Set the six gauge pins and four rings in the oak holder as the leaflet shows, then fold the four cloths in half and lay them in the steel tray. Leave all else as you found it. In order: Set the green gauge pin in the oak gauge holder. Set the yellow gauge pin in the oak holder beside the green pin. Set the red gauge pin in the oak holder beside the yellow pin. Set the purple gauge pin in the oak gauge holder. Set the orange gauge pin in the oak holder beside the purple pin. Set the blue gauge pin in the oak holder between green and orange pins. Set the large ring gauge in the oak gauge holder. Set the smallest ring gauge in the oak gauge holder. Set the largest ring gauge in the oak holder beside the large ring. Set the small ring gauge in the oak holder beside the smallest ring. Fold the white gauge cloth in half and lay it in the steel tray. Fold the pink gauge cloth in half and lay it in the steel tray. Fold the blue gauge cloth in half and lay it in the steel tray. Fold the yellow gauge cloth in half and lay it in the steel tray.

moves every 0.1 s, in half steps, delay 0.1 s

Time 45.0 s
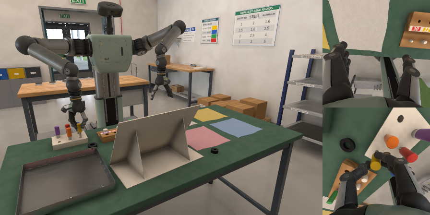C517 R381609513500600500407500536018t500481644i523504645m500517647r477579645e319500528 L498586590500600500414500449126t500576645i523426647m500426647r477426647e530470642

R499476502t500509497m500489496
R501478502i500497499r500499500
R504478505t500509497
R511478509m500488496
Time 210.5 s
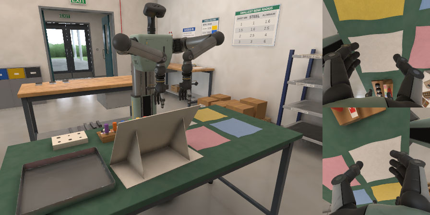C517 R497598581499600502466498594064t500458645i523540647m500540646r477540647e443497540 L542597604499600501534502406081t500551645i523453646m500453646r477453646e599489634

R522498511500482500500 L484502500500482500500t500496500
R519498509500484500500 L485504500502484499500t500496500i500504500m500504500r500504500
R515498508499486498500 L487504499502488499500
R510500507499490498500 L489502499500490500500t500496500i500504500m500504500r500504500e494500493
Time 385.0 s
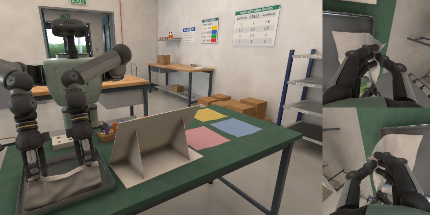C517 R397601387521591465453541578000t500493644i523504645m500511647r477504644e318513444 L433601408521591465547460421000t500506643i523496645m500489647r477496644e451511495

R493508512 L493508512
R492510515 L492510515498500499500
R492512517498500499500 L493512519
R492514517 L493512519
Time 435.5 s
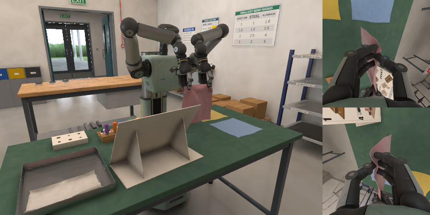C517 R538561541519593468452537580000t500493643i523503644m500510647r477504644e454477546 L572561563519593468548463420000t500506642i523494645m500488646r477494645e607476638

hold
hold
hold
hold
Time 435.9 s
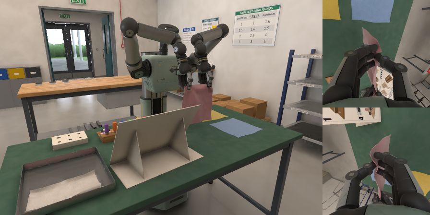C517 R538561541519593468452537580000t500493643i523503644m500510647r477504644e454477546 L572561563519593468548463420000t500506642i523494645m500488646r477494645e607476638

hold
hold
hold
hold
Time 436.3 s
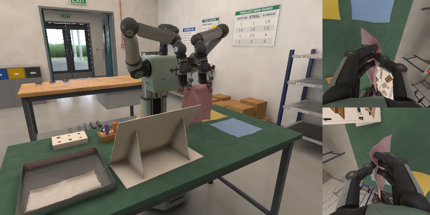C517 R538561541519593468452537580000t500493643i523503644m500510647r477504644e454477546 L572561563519593468548463420000t500506642i523494645m500488646r477494645e607476638

hold
hold
hold
hold
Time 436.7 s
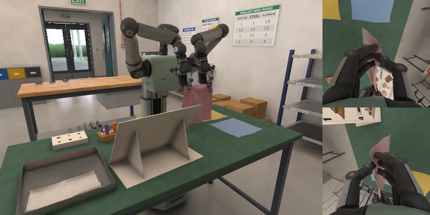C517 R538561541519593468452537580000t500493643i523503644m500510647r477504644e454477546 L572561563519593468548463420000t500506642i523494645m500488646r477494645e607476638

hold
hold
hold
hold
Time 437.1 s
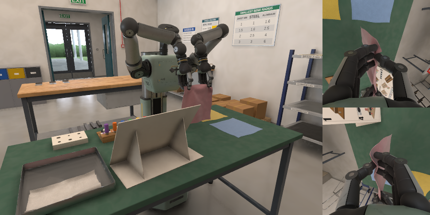C517 R538561541519593468452537580000t500493643i523503644m500510647r477504644e454477546 L572561563519593468548463420000t500506642i523494645m500488646r477494645e607476638

hold
hold
hold
hold
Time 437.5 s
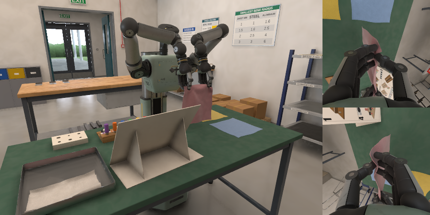C517 R538561541519593468452537580000t500493643i523503644m500510647r477504644e454477546 L572561563519593468548463420000t500506642i523494645m500488646r477494645e607476638

hold
hold
hold
hold
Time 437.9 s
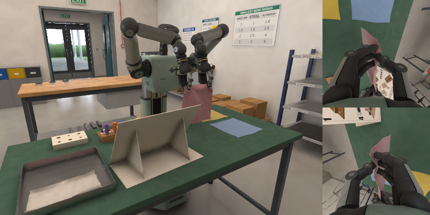C517 R538561541519593468452537580000t500493643i523503644m500510647r477504644e454477546 L572561563519593468548463420000t500506642i523494645m500488646r477494645e607476638

hold
hold
B500496500
B500490499
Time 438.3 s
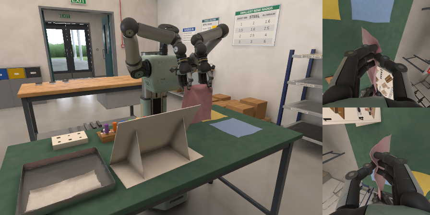C517 R537561541519593468452537580000t500493643i523503644m500510647r477504644e454477546 L572561563519593468548463420000t500506642i523494645m500488646r477494645e607476638

B501483499
B501476498
B501468497
B501462496
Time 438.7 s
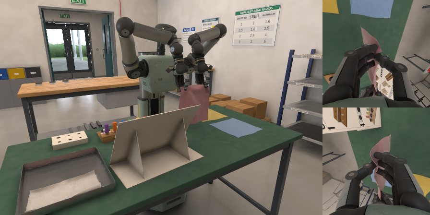C517 R530561536519593468453537580000t500493643i523503644m500510647r477504644e448477542 L565561558519593467547463420000t500506642i523494645m500488646r477494645e602476634

B502457496
B502452496
B502447496
B501443495
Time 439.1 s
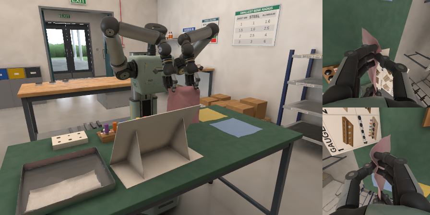C517 R512561524519593468454537580000t500493643i523503644m500510647r477504644e431477532 L547561546518593467546463420000t500506642i523494645m500488646r477494645e585476623

B502438494
B502436494
B502433494
B502432494
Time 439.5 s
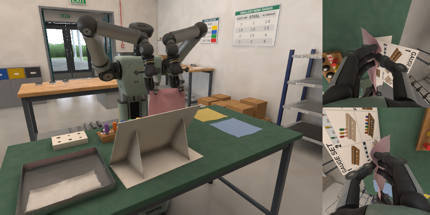C517 R486561509518593468455537581000t500493643i523503644m500510647r477504644e406477519 L521561530518593467545463419000t500506642i523494645m500488646r477494645e562476607

B502429494
B502429494
B502428494
B502430494
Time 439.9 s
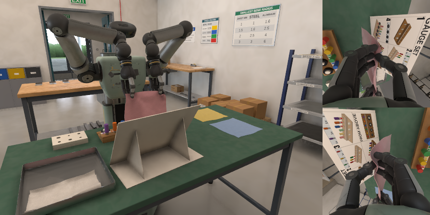C517 R457561493518593467457537582000t500493643i523503644m500510647r477504644e377477504 L493561513517593467543463418000t500506642i523494645m500488646r477494645e535476589

B502432494
B502434494
B502438494
B502441495
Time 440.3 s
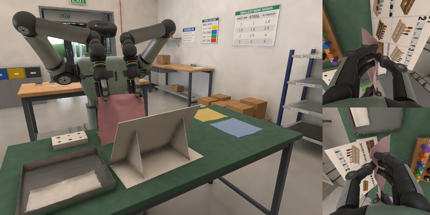C517 R428561477517593467458537583000t500493643i523503644m500510647r477504644e349477490 L464561497517593467542463417000t500506642i523494645m500488646r477494645e508476572

B502446495
B502451496
B502455496
B501462497
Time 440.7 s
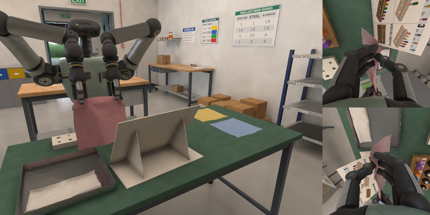C517 R406561466517593467459537583000t500493643i523503644m500510647r477504644e326477479 L442561485516593466541463417000t500506642i523494645m500488646r477494645e486476558

B501467497
R504498505 B501474498
B501481498
B500488498
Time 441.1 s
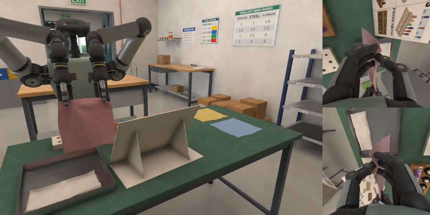C517 R393561459517593467460537584000t500493643i523503644m500510647r477504644e312477473 L430561478516593466540463416000t500506642i523494645m500488646r477494645e473476551

hold
hold
hold
hold
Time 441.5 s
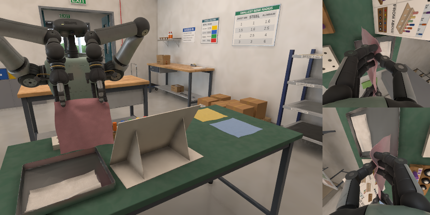C517 R391561458516593467460537584000t500493643i523503644m500510647r477504644e309477471 L428561477516593466540463416000t500506642i523494645m500488646r477494645e470476549

hold
hold
hold
hold
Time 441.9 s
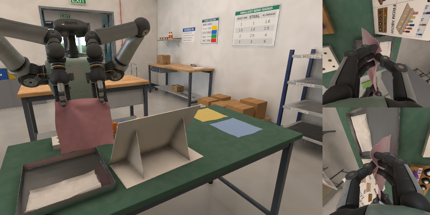C517 R391561458516593467460537584000t500493643i523503644m500510647r477504644e309477472 L428561477516593466540463416000t500506642i523494645m500488646r477494645e470476549

hold
R496498499 L496498501
R489498497 L489498497
R481500491500498500500 L479500491500498500500
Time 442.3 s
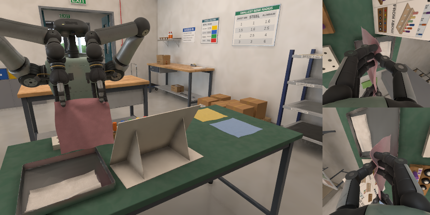C517 R391561458516593467460537584000t500493643i523503644m500510647r477504644e308477471 L427561477516593466540463416000t500506642i523494645m500488646r477494645e470476548

R473500485 L472500489500496500500
R467500480500496500500 L465498485500496500500
R463500479 L460500482500496500500
R458500476500496500500 L455500481500496500500
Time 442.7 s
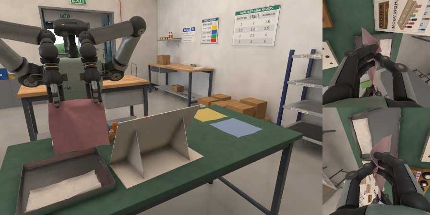C517 R385562454517593467458537583000t500493643i523503644m500510647r477504644e303479470 L421561474517593467542463417000t500506642i523494645m500488646r477494645e465475544

R458498474498496501500 L455500481500496500500
R458500474498496501500e452516501 L455500481500496500500
R458500476500496500500e453516503 L455502481498496501500e453494472
R461500478500496500500 L457502481498496501500
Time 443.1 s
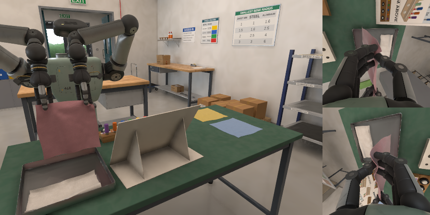C517 R376562448518593467456537582000t500493643i523503644m500510647r477504644e292483470 L411562469518593468545463418000t500506642i523494645m500488646r477494645e456475536

R462500477498496501500 L460500482500496500500
R469500479498496501500 L467500484
R475502484 L472502489498498501500
R483502490500498500500 L482502495498498501500
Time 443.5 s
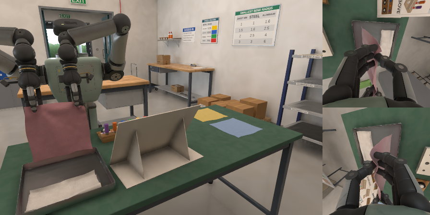C517 R368563443519593468453538580000t500493643i523503644m500510647r477504644e283487470 L403562464519593468547463420000t500506642i523494645m500488646r477494645e447474531

R489502497 L489504499
R496504501 L496506499
R501508502 L501510502
R501514502 L501514504
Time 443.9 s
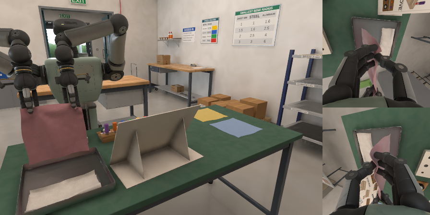C517 R366564442519593468453537580000t500493643i523503644m500510647r477504644e279489470 L401564463519593468547462420000t500506642i523494645m500488646r477494645e444475529

R501520504 L501520504
R501524504 L501524502
R501524502498500499500 L501524504
R501524504e503506495 L501524504499500498500
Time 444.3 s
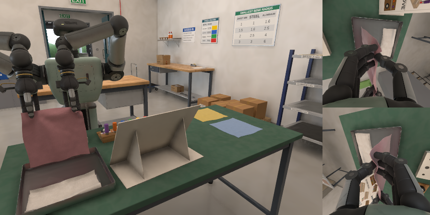C517 R366569441519593468453538580000t500493643i523503644m500510647r477504644e280491468 L401569463519593468547462420000t500506642i523494645m500488646r477494645e444477527

R501522504 L501522504
R502518501 L502518501
R504516499 L504516499
R505516496 L507518496498500501500
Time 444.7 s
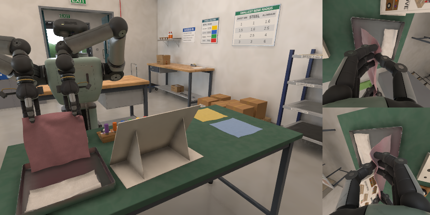C517 R366574441520592467453538579000t500493643i523503644m500510647r477504644e280493467 L401574463520592467547462420000t500506642i523494645m500488646r477494645e444479524

R508516492 L508518492
R509518489 L507518490
R509518489498500499500 L509518487
R510520485 L512518484498500499500
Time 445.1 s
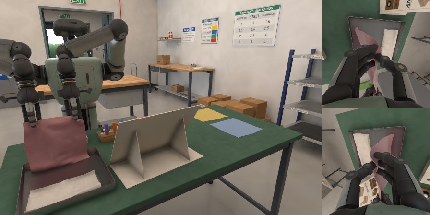C517 R367578439520592467453539579000t500493643i523503644m500510647r477504644e282494464 L402578461520592467547461421000t500506642i523494645m500488646r477494645e444481522

R514520482 L514520482e497510488
R517520479 L515522479
R516520477 L517522479
R516522477 L519520478
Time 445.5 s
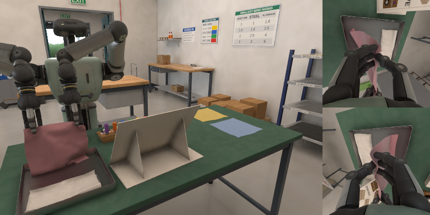C517 R370583434520592466453539579000t500493643i523503644m500510647r477504644e285497461 L405583456520592466547461421000t500506642i523494645m500488646r477494645e444484519

R516520477498500499500 L516520477
R517520479e520508488 L514522477498500499500
R515520479e524506489 L515522479
R515520479 L515522479
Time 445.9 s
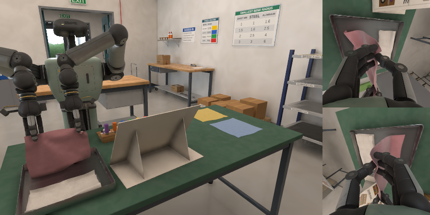C517 R374588428520592466453540579000t500493643i523503644m500510647r477504644e289499459 L409588450521592466547460421000t500506642i523494645m500488646r477494645e445488516

R515522479 L517522479
R517526479 L516524477
R516526477 L516526477
R516526477 L515526479
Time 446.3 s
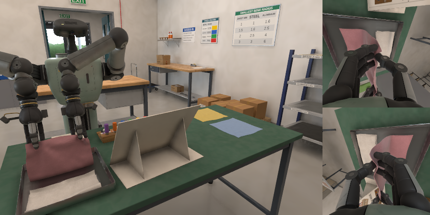C517 R377594422520592466453540579000t500493643i523503644m500510647r477504644e294501456 L412594444521592466547460421000t500506642i523494645m500488646r477494645e445492513

R515524479 L515524479
R514520482498500499500 L514522482
R513516486 L511518487498500501500
R508512492 L510512491
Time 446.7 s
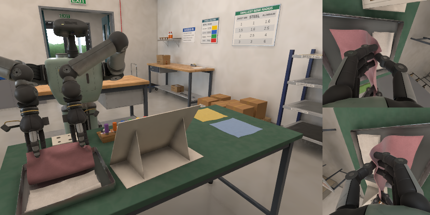C517 R380600417521591465453541578000t500493643i523503644m500510647r477504644e297505453 L415600439521592466546460421000t500506642i523494645m500488646r477494645e446497510

R505508495 L507506494
L504502499
hold
hold
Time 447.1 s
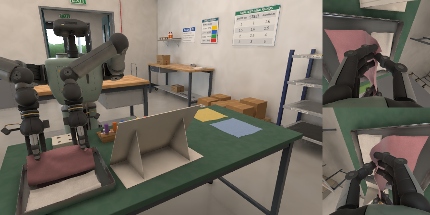C517 R381601416521591465453541578000t500493643i523503644m500510647r477504644e299506452 L416601438521591465547459421000t500506642i523494645m500488646r477494645e446498509

hold
hold
R503498503
R505498503 L503496503
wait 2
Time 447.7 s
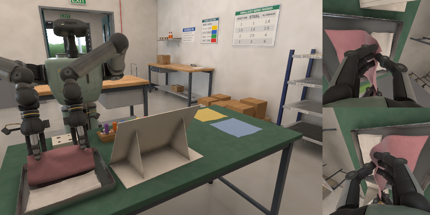C517 R381601416521591465453541578000t500493643i523503644m500510647r477504644e299506452 L416601438521591465547459421000t500506642i523494645m500488646r477494645e446498509

R501498504
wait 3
R499498504 L499500504
R498500507 L498502507
R495504512502500501500 L497506511502500499500e493500498
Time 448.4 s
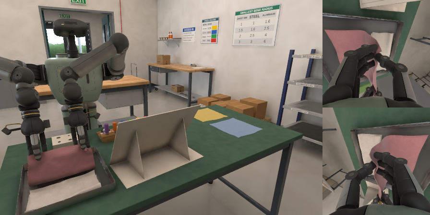C517 R381601416521591465453541578000t500493643i523503644m500510647r477504644e299506452 L416601438521591465547459421000t500506642i523494645m500488646r477494645e446498509

R494508514 L494508516502500501500
R492510517502500501500 L492510517
R491512519502500501500 L491512519502500501500
R489514522502500501500 L489514522505500503500
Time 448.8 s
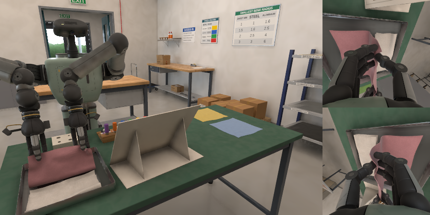C517 R380604419520592467453539579000t500493643i523503644m500510647r477504644e298507452 L415604441520592466547461421000t500506642i523494645m500488646r477494645e446498509

R488516522503500503500e498502499 L490516524
R487516520505500503500 L490516524502500501500
R489516522e496516495 L489516522503500503500
R489516520502500501500e492526492 L489516522503500503500
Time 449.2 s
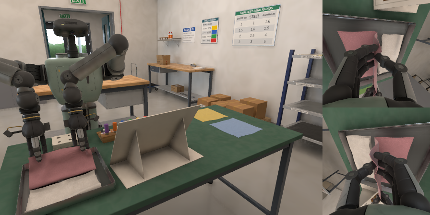C517 R377607423519593469452536580000t500493643i523503644m500510647r477504644e297508452 L412607445519593469547464420000t500506642i523494645m500488646r477494645e446500508

R490514517503500503500e493526491 L491516519502500501500
R492516517e498516494 L492516517502500501500
R492516517502500501500 L494518516502500501500
R490520517502500501500 L493520519502500501500
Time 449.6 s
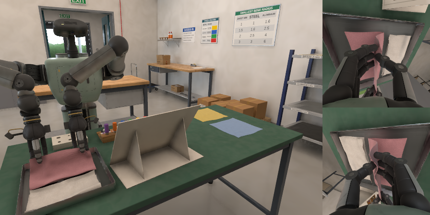C517 R374612427517594471452534581000t500493643i523503644m500510647r477504644e295513450 L410612449517594471548466419000t500506642i523494645m500488646r477494645e446502507

R490522517502500501500 L491522519502500501500
R490524517503500503500 L491524519503500503500
R490524517503500503500 L493524519503500503500
R491524519502500501500 L495524518502500501500
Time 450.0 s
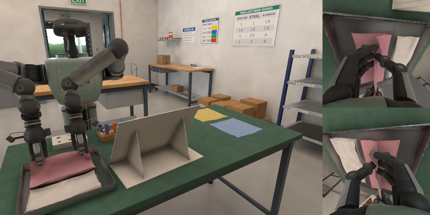C517 R372617430516595473451531582000t500493643i523503644m500510647r477504644e295515450 L408617452516595473549469418000t500506642i523494645m500488646r477494645e446505506

R492522517502500501500 L492524517502500501500
R492522515502500501500 L492522517502500501500
R494520514502500501500 L494520516502500501500
R495516512 L496518514502500501500
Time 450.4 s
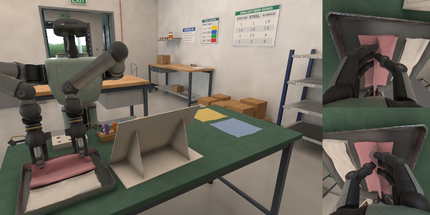C517 R370622433515596475451529582000t500493643i523503644m500510647r477504644e295518449 L406622456515596475549471418000t500506642i523494645m500488646r477494645e446508504

R495514512 L497514511e492510494
R496510509 L498510509e493504496
R498506507502500501500 L498506507
hold
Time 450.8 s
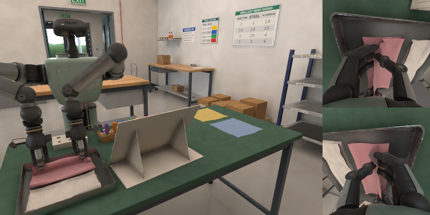C517 R369625435514596476451528582000t500493643i523503644m500510647r477504644e295520448 L405625457515596476549472417000t500506642i523494645m500488646r477494645e445510503

R501498502500500500500
hold
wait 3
Rt500505498i500501501m500493498r500500501 Lt500497499
Rt500500499i500504501m500497498r500503501 Lt500502500i500497501m500503499r500497501
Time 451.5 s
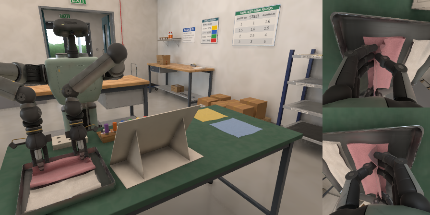C517 R369626435514596477451527583000t500493643i523504644m500510647r477504644e295520448 L405626457514596476549472417000t500506642i523494645m500488646r477494645e445510503

Rt500494501i500508502m500501499r500507502 Lt500507502i500494502m500499500r500494502
Rt500492502i500508502m500503500r500508502 Lt500508502i500493502r500494502
Rt500492502m500503500r500506501 Lt500507502
Rt500496501
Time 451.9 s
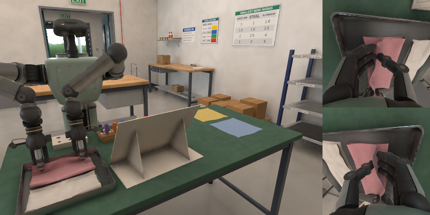C517 R369626435514596477451527583006t500488644i523511646m500512647r477511646e295520448 L405626457514596476549472417006t500512644i523489646m500488646r477489646e445510503

Rt500497500i500503500m500503500r500503500 Lt500504501i500497500m500497500r500497500
Rt500497500i500503500r500503500 Lr500497500
R499496504t500497500i500503500m500503500 L501496504t500503500i500497500m500497500r500497500
Rt500496500i500504500m500503500r500503500 L499494504t500504500i500497500m500497500r500496500
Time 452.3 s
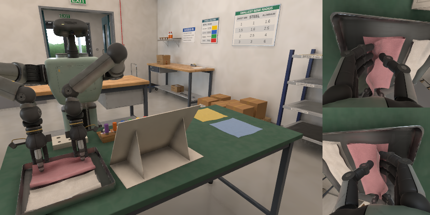C517 R369625435514596477451527583013t500484645i523514647m500515647r477515647e295520448 L405625458514596476549472417013t500516645i523485647m500485646r477485647e445510503

R499494504 L499494504i500497500r500497500
R500492506t500496500i500504500m500504500r500504500 L500494506502500501500t500504500i500496500m500496500r500496500
R498492507m500503500 L498494507m500497500
R498494507t500495500i500505500m500505500r500505500 L498494507t500505500i500496500m500495500r500496500
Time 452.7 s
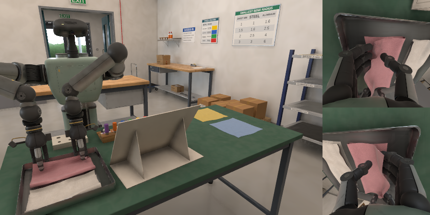C517 R369624436514596477451528582020t500480645i523518647m500518647r477518647e294519449 L405624458514596477549473417020t500520645i523482647m500482646r477482647e445509503

R498492507t500498500i500502500m500502500r500502500 L498492509t500503500i500498500m500498500r500498500
R496492509t500497500i500503500m500503500r500503500 L498490509t500503500i500497500m500497500r500497500
R495490512501500502500i500502500m500502500r500502500 L497490511t500502500m500498500
R496488514t500497500i500503500m500502500r500503500 L494490514t500502500i500497500m500498500r500498500
